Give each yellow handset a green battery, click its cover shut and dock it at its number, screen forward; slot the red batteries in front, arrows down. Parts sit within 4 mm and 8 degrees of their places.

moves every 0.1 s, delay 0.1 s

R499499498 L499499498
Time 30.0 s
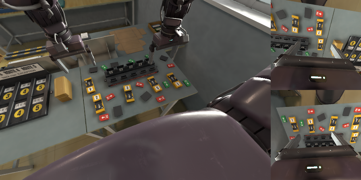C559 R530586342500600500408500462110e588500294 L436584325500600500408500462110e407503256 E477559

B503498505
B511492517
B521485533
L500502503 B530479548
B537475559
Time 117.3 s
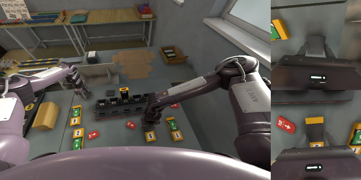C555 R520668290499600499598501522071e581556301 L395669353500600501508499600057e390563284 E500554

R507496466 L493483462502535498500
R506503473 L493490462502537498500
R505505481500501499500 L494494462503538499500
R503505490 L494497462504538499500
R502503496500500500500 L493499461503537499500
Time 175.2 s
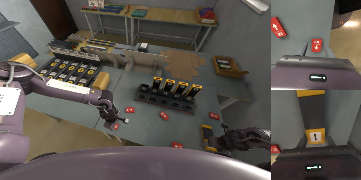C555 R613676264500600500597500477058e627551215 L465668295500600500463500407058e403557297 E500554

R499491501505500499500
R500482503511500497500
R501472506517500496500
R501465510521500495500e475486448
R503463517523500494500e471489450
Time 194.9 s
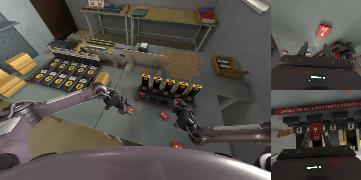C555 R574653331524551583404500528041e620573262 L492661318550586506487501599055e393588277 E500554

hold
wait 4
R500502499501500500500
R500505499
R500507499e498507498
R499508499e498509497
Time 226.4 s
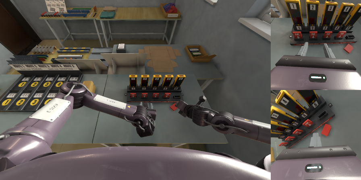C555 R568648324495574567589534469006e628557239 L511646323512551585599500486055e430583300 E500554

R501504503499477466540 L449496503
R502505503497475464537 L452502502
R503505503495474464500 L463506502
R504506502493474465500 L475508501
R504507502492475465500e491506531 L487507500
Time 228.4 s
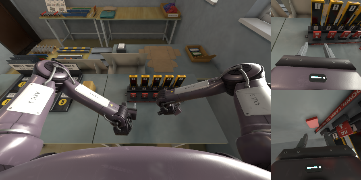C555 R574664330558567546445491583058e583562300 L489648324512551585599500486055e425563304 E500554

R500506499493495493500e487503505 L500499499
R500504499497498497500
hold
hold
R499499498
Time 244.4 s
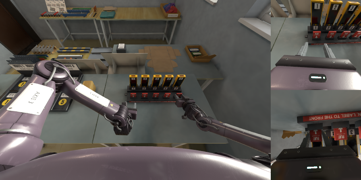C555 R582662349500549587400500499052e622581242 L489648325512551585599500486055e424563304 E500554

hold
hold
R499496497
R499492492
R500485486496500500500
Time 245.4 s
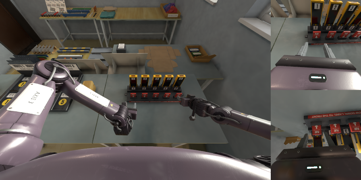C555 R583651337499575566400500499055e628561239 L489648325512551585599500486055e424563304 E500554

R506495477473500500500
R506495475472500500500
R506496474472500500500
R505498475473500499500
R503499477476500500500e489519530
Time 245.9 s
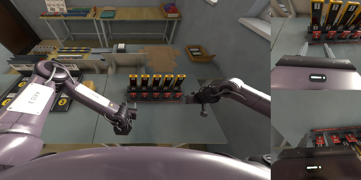C555 R587649324500597523400500499055e626567247 L489648325512551585599500486055e424563304 E500554

R501500482481500500500e491508527
R501501487486500500500e493501523
R500502492492500500500e495501515
R500501496e497500508
R499501497499500500500
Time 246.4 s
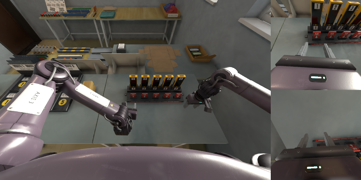C555 R588650318499600501400499499055e623568255 L489648324512551585599500486055e424563304 E500554

hold
hold
hold
hold
hold
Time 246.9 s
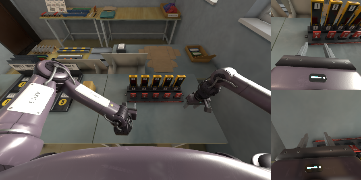C555 R588651318499600501400499499055e623568255 L489649324512551585599500486055e424563304 E500554

hold
hold
hold
hold
hold
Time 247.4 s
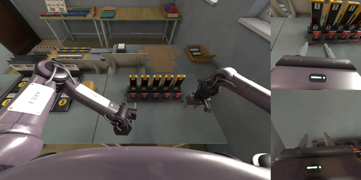C555 R588651318499600501400499499055e623568255 L489648324512551585599500486055e424563304 E500554

done
